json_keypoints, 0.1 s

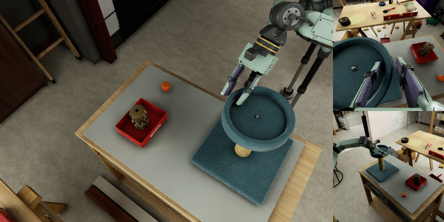R 745 -193 301, 62 -28 -73, -43 -90 -2, 40. Camera 1209 -169 922, -46 -26 -85, -38 92 -8
{"arm": {"points": [670.7, -159.1, 388.4, 758.3, -165.5, 301.3, 732.5, -219.7, 300.0]}}

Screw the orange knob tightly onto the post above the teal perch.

{"arm": {"points": [670.7, -159.1, 399.4, 758.3, -165.5, 312.3, 732.5, -219.6, 311.0]}}
